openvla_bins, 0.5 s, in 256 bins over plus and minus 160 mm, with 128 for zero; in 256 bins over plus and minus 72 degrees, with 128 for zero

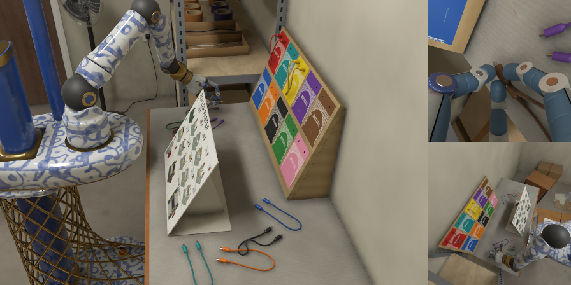R 8 -183 1810, 74 49 46, -67 64 38, 9, tips 0 -13 147, 12 6 147, -10 4 147. Base. Camera 963, -1 -82 -57

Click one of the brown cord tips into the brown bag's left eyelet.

130 45 51 160 121 135 0 128 128 128 128 128 128 128 128 128 128 128 128
